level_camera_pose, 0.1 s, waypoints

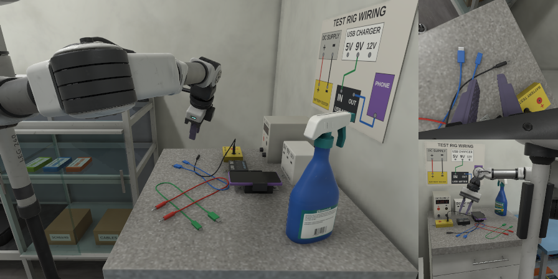R -49 245 757, -19 89 42, 30 -35 89, 27. Base. Camera 373, 0 34 94, 100 0 0
R488561439481589542530465589027 B500500500

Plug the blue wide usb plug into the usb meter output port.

R480576435445575537554497584027
